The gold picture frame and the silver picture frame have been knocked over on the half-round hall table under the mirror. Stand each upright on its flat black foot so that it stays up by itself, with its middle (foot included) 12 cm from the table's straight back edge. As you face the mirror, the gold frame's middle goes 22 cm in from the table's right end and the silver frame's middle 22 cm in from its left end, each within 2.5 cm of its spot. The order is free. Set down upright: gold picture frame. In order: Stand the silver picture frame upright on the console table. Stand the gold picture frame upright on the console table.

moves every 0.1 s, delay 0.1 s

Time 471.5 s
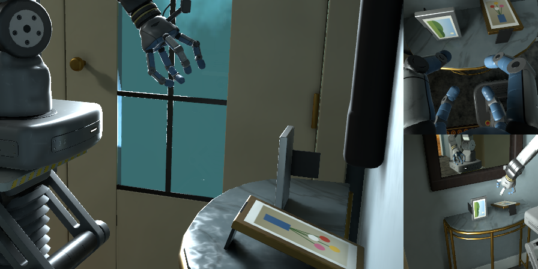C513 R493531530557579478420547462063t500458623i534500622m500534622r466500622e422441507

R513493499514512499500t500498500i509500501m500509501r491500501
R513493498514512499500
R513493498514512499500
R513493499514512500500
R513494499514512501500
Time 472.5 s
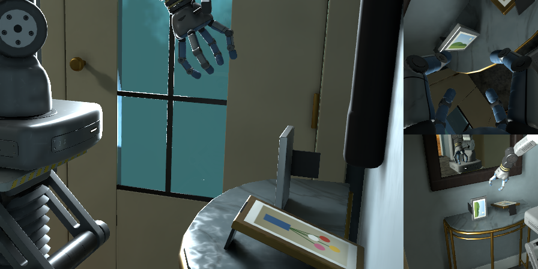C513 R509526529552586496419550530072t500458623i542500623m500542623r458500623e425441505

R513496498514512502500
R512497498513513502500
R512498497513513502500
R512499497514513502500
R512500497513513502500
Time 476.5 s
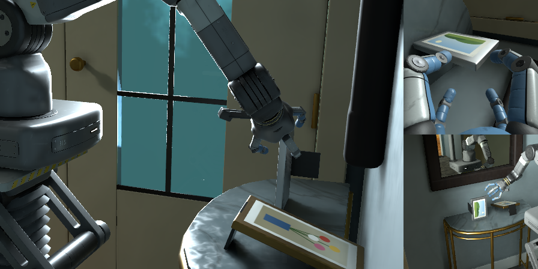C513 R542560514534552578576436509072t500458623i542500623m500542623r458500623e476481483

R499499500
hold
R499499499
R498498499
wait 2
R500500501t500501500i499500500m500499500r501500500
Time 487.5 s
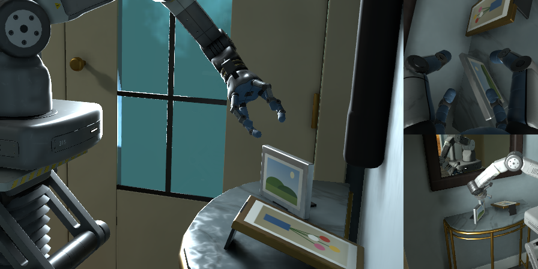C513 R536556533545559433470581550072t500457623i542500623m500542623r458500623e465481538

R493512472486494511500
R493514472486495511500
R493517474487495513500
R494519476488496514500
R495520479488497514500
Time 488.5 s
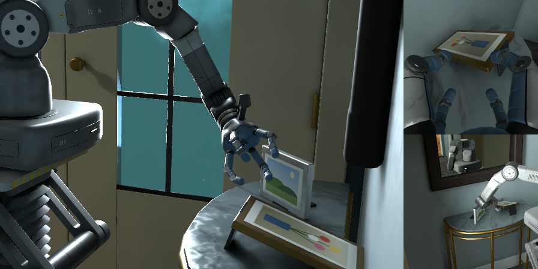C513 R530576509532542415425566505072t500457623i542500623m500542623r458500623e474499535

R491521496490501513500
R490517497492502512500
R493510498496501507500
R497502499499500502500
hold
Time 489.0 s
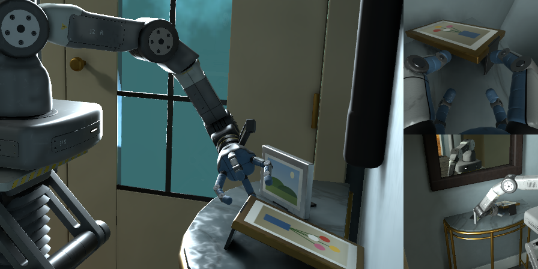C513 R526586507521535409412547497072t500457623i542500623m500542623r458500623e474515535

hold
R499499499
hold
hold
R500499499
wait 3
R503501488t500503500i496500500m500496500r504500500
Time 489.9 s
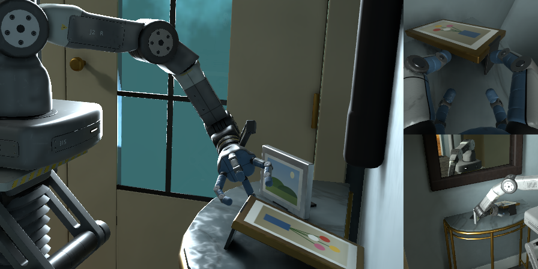C513 R526586507521535409412546497072t500457623i542500623m500542623r458500623e474515535

R508503476500499501500t500508498i489500498m500489498r511500498
R510505471500499502500t500505500i495500500m500495500r505500500
R510505471t500505500i495500500m500495500r505500500
R508504475t500504501i496500501m500496501r504500501
R506502482t500505500
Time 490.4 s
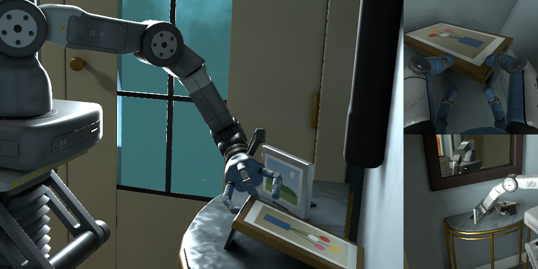C513 R531589495521535409411545496060t500463623i536500623m500536623r464500623e478516529

R503500490t500505500i496500500m500496500r504500500
Rt500506498i491500498m500492498r509500498
Rt500501500i499500500m500499500r501500500
Rt500505499i492500498m500492498r509500498
Rt500503501i497500501m500498501r503500501
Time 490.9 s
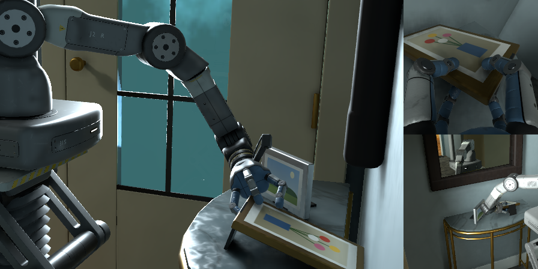C513 R532590491521535409411545496045t500470622i528500622m500529622r472500622e479517526

Rm500497501r504500501
R499499499t500503501i497500501m500498501r503500501
Rt500504500i496500500m500496500r505500500
Rt500505500i495500500m500495500r506500500
Rt500505500i500500499r505500500
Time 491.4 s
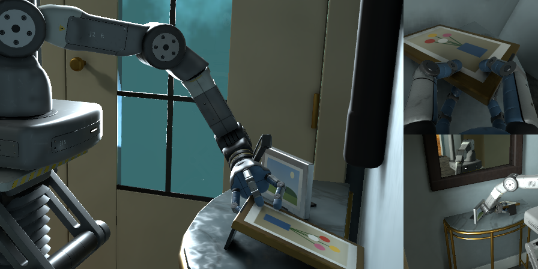C513 R532590491521535409411545496036t500475623i524500623m500524623r478500623e479517526

Rt500500499i501500500m500496500r505500500
Rt500499500m500495500r505500500
Rm500495500r505500500
Rm500495500r506500500
Rm500495500r506500500
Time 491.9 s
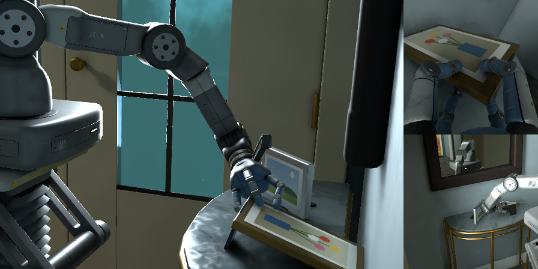C513 R532590491521535409411545496030t500475623i525500623m500518623r484500624e479517526

Rm500495500r501500500
Rm500495500r500500499
Rt500502499i498500499m500498499r503500498
Rt500511496i485500494m500486493r518500491
Rt500520490i473500486m500476483r529500482
Rt500524487i468500481m500469477r534500475
R499497500i468500480m500471477
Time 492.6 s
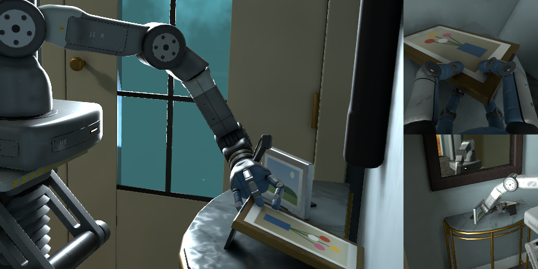C513 R532590490521535409411545496021t500478622i523500623m500512622r488500623e479517526

R497493501m500471478r532500476
R495488501
R492480501r531500476
R490475502
R490473502
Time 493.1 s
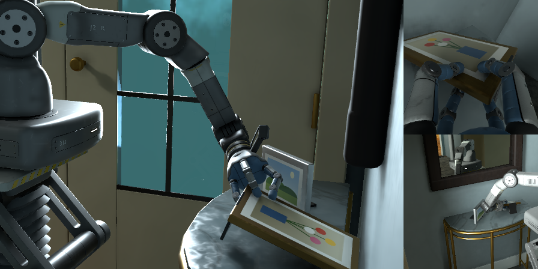C513 R530584491522535409411545496020t500479622i522500622m500512622r489500623e479511527

R491474501
R494483500
R497493500i469500481m500473480r530500477
hold
hold
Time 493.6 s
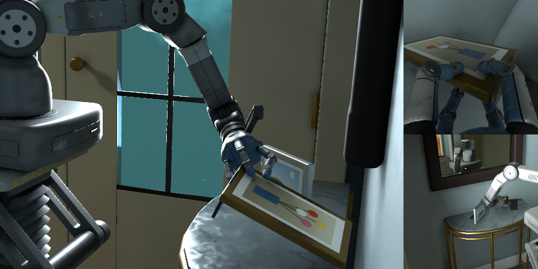C513 R528576492521536409411545496020t500478622i522500623m500511622r489500622e478500527

R496498501502503495500
R493498504505506491500
R491497506506508489500
R490497507507509487500
R491497507508510487500
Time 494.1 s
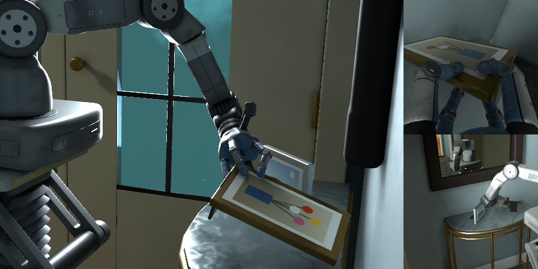C513 R525575494518540410417556509020t500478622i522500623m500511622r489500622e477498528

R491496506508511487500
R492495506507511486500
R493495507507511486500
R494495506507511486500
R496494506506511486500
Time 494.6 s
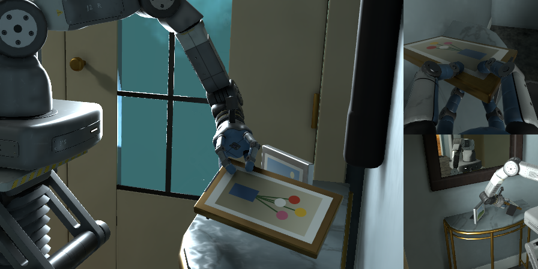C513 R521574499511550414438571533020t500478622i522500623m500511622r489500623e476492529

R498494506506511486500i469499480r530499478
R498494506506511486500
R499493505506511486500
R501492505505511486500
R502492505505511486500
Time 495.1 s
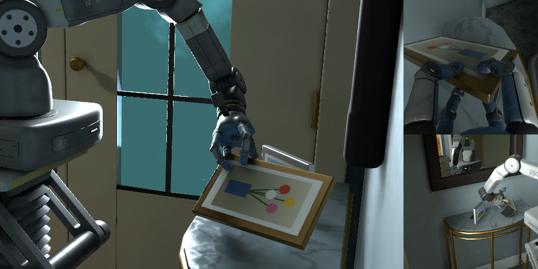C513 R521572502508558419468579553020t500478622i522500623m500511622r489500623e474488528

R502493505506511486500
R502493505506511487500
R502492504506511487500
R503493504506512487500
R503494504506512487500i469499479r530499478
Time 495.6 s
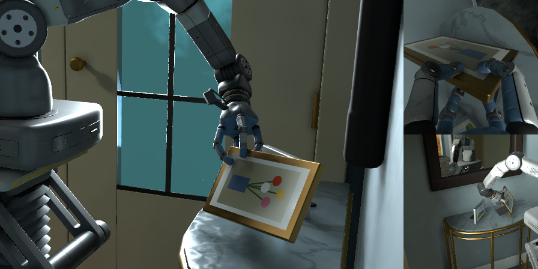C513 R523569505506565424501576565020t500478622i522500623m500512622r489500623e473485527

R503493505506512487500
R502493505506513488500
R502495504506513488500
R502495504506513488500
R502495504506513489500
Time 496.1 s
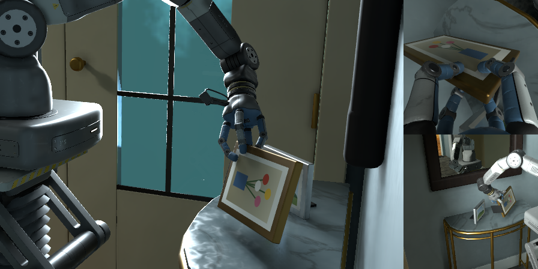C513 R525567508505573431535563569020t500479622i522500622m500512622r489500623e473482526

R501496504506514490500i469499479r530499478
R501498504506514490500i469499479r530499478
R501499503506514490500i469499479r530499478
R501500503506513491500i469499479r530499478
R501501503506512493500i469499479r530499478
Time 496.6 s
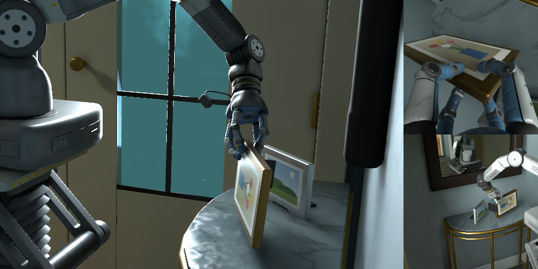C513 R526567510503580440563545563020t500479622i522500622m500512622r489500623e473480524

R500506503504510495500i469499479r530499478
R499511502503507496500i469499480m500473481r530499479
R499512501i469499480r530499479
R499510499500501499500i469499479r530499479
R499506499i469499479r530499479
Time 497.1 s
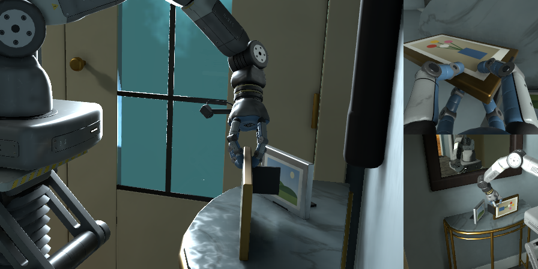C513 R527573512501584445574536556020t500479622i522500622m500512622r489500623e474483523

Ri469499479m500473480r530499478
Ri469499479r530499478
Ri469499479r530499478
R498501499501500500500t500516492i475499486m500479486r523499485
Rt500506498i491500496m500492496r509500496
Rt500499500i501500500m500501500r499500500
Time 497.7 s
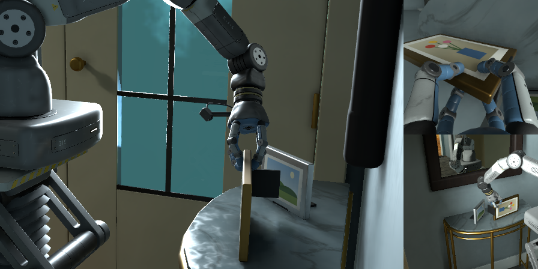C513 R527573512501583445575536556020t500479622i522500622m500512622r489500623e475484523

R499501499t500497500i503500500m500503500r497500500
Rt500495500i505500500m500505500r495500500
Rt500489500i511500500m500518500r481500499
Rt500488500i512500500m500520500r479500499
Rt500495500i506500500m500515500r485500499
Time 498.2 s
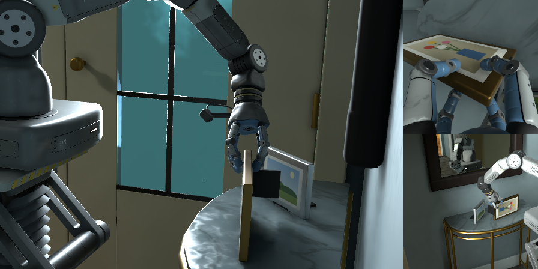C513 R527574512501584445575536556038t500470623i529500623m500521622r479500623e475484523

Rt500502500i499500500m500505500r494500500
Rm500500501r500500501
Rr502500501
hold
Rm500499500r501500500
R499497501t500493501i507500501m500506500r493500500
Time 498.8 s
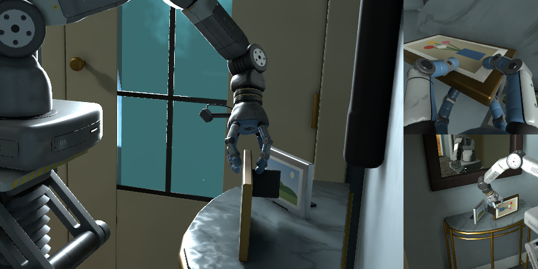C513 R527574512501584445575536556048t500470623i530500623m500531623r470500623e475484523

R499487507t500488501i513500501m500512500r488500500
R500475514i512500500
R502465519t500493500
R505459519501499498500
R514457509504497495500r498500500
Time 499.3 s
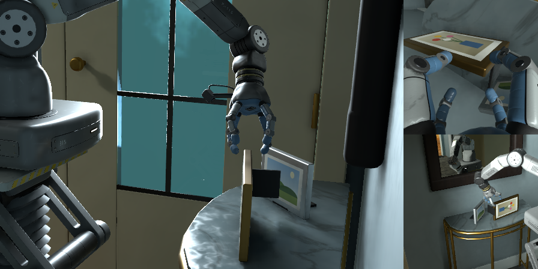C513 R528562519502584445575535556071t500458624i542500623m500542623r459500623e473481525

R523457497507496492500
R528457486509496491500
R528459480511496490500
R525462475513496490500
R521465471515497491500
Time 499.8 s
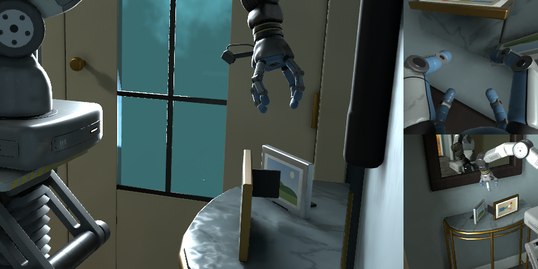C513 R542540514519590460574513566072t500457623i543500623m500542623r458500623e468470518

R516470467516498492500
R512474464517500493500
R506480462517501495500
R502486460518502496500
R498491459518504496500
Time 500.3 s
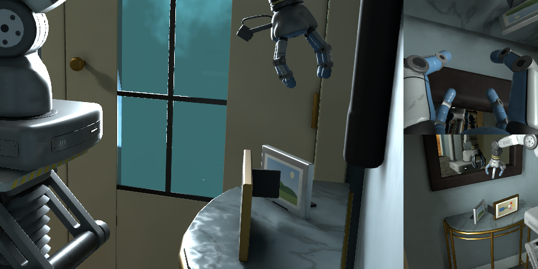C513 R549526495532594490573483566072t500457623i543500623m500542623r457500623e463460502

R494495458517504497500
R491499457517504497500
R489502456518504497500
R485507455518503497500
R481513455518502498500
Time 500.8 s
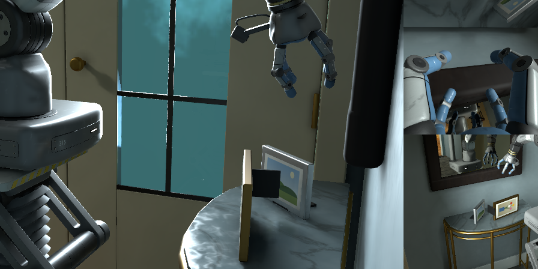C513 R545526472538591519576458549072t500457623i543500623m500542623r457500623e460459486

R478521459517500499500
R477529465516498500500
R476536477514495502500
R476542488512492504500
R478545500510490507500
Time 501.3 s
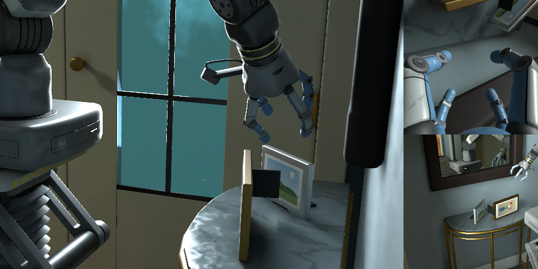C513 R532542455536581547575445537072t500457623i543500623m500542623r457500623e460468468

R480544508508489509500
R481539512507489509500
R484532512505490507500
R490518507503494504500
hold
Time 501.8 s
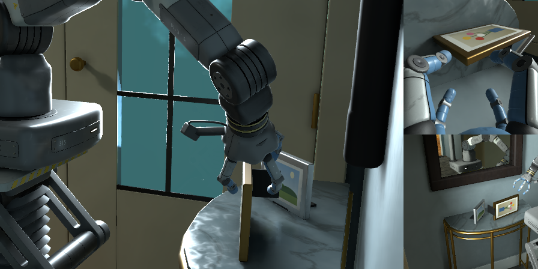C513 R522563460515576563574449544072t500457623i543500623m500542623r457500623e466484461

hold
hold
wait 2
R499499501
hold
hold
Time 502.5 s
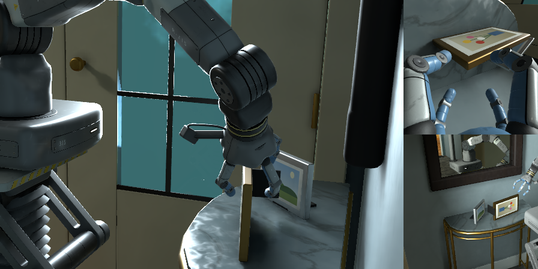C513 R522564461514576563574450544072t500457623i543500623m500542623r457500623e466485461

hold
R499509508t500503500i496500500m500496500r504500500
R498520516t500508499i489500499m500489499r511500499
R498524519t500505500i495500500m500495500r505500500
R499523519t500505500i495500500m500495500r505500500
R500520517t500505500i496500500m500496500r505500500
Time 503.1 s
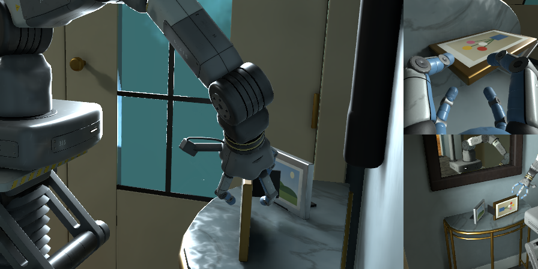C513 R522571466514576563574450544060t500463623i536500623m500536623r464500623e468487462

R500515512t500505500i496500500m500495500
R500507506t500505500i496500500
Rt500505499i494500499m500493499r507500499
Rt500510497i487500497m500487496r514500496
R499499500t500503499i497500499m500497499r503500499
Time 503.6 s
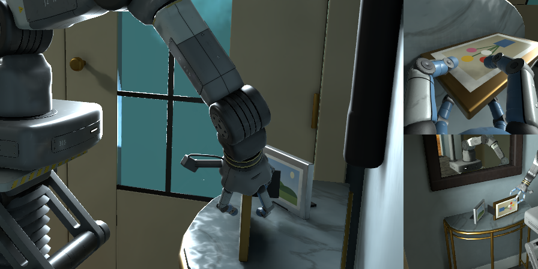C513 R522578472514576563574450544049t500469623i532500623m500531623r469500623e470489464

Rt500509497i488500496m500488496r512500496
Rt500501502i499500502m500500502r500500502
Ri500500502
Rt500500502i501500503m500501503r499500503
Rt500503500i498500501m500498501r502500501
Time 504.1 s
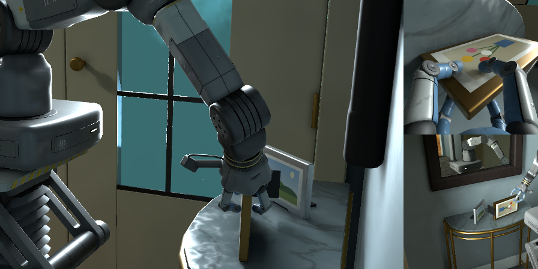C513 R522578472514576563574450544034t500477623i524500623m500523623r477500623e470489464

Rt500505500i496500500m500496500r504500500
Ri495500500m500495500r505500500
Rt500504500i495500500m500496500r505500500
Rt500499500i496500500m500496500r505500500
Rt500503499i496500499m500496499r504500499
Rt500512495i484500492m500484492r516500492
Rt500521489i473500483m500474483r527500483
Rt500523486i469500478m500470478r531500477
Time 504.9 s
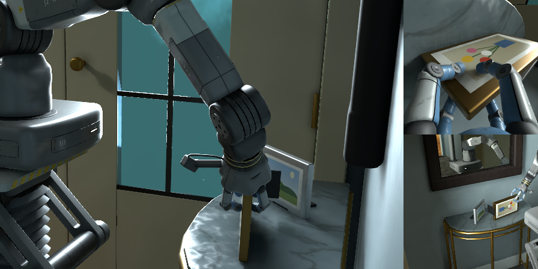C513 R522578472514576563574450544024t500481623i519500623m500518623r482500623e470489464

R499498500t500521487m500471480r530500479
R499494500i470500479
R499489500r529500480
R499483500m500472481
R499480500500500500500
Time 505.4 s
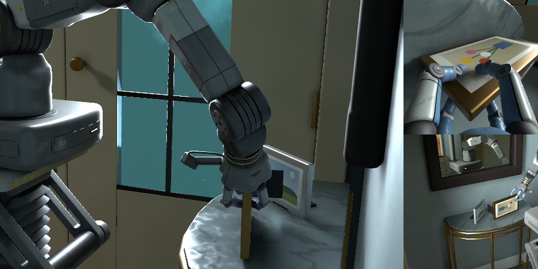C513 R522576472514576563574450544020t500483622i517500622m500516622r484500622e470488464

R499486500
R498494500
R499496499
R499497499
hold
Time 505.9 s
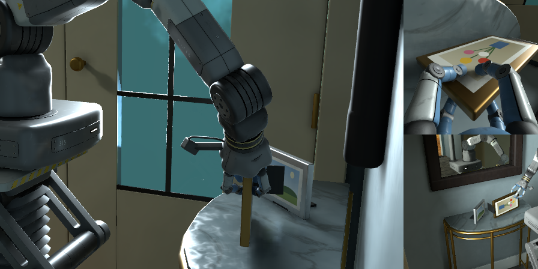C513 R522571472514577563574450545020t500484622i517500622m500517622r484500622e469484465

hold
hold
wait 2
R504485498497500501500
R509471496492500502500
R512464496488500502500
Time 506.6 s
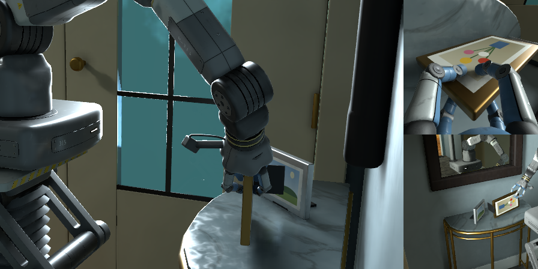C513 R523569471513578561575452546020t500484622i517500622m500517622r484500622e469482466

R513464497485500502500
R513468498483500503500
R511474500483499503500
R510478502483499502500
R509481503483499501500
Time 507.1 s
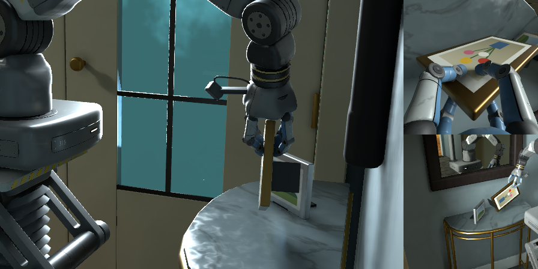C513 R530552469508593535577472558020t500484622i517500622m500517622r484500622e468472476

R509484504483499501500
R509486504483499501500
R508488505482499501500
R507490507482499501500
R506491509483500501500
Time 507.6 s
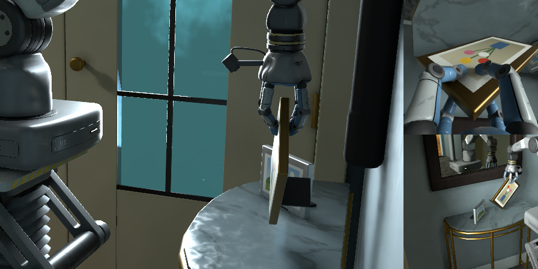C513 R536545470504600501576496565020t500484622i517500622m500517622r484500622e469469486

R504493510483500502500
R501495511482501502500
R499498512483502502500
R497500513483502502500
R494502513483503502500
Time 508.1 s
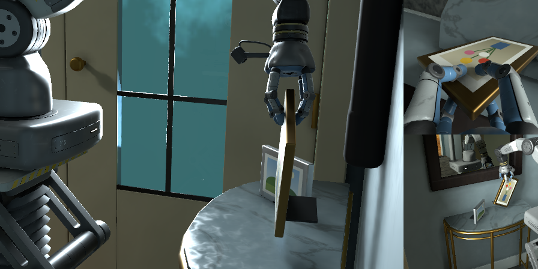C513 R538543476500595468577521561020t500484622i517500622m500517622r484500622e472470497

R491504514482504502500
R490506514483504502500
R489508513484504501500
R488511511486504501500
R490516507490502501500
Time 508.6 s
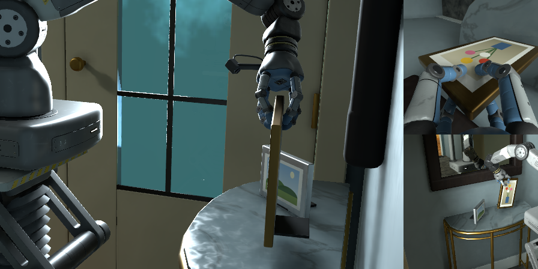C513 R535546483493579439579542545020t500484622i517500622m500517622r484500622e475476508

R493519504493501501500
R496517502
R498512501499501500500
R498506500t500519489
hold
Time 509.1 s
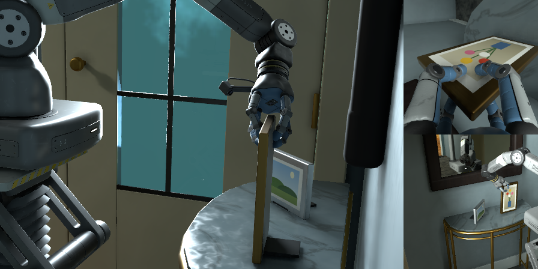C513 R532554486490571430579548537020t500484622i517500622m500517622r484500622e477482513

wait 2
R498502498t500515492i477500485m500477486r523500486
Rt500505497i491500496m500492496r508500496
Rt500499500i501500500m500501500r499500500
R499502497t500497500i503500500m500503500r497500500
Rt500495500i505500500m500505500r496500500
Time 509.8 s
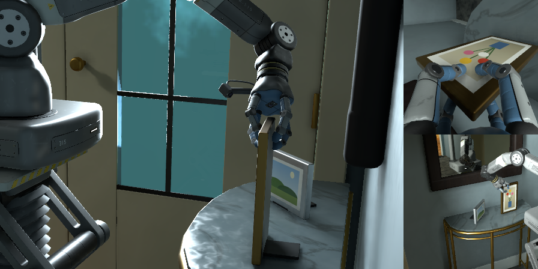C513 R532555486490571430580548537023t500482622i518500622m500518622r482500622e477483513

Rt500488500i512500500m500512500r487500500
Rt500486500i514500500m500513500r486500500
Rt500492501i509500501m500509501r490500501
Rt500498501i504500501m500504501r496500501
Rm500500501
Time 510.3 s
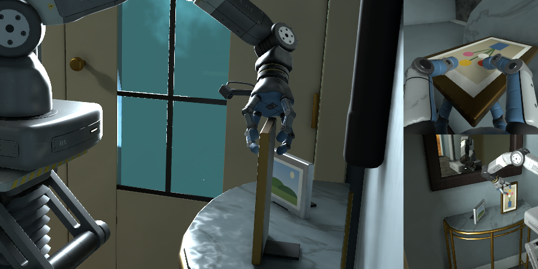C513 R532555485490571430579548537049t500469623i531500623m500531623r469500623e477483513

R499497501t500493500i507500500m500507500r493500500
R501489509t500488500i512500500m500512500r488500500
R502479519r489500500
R503472527
R503468531500499499500m500503500
R497468534501498497500
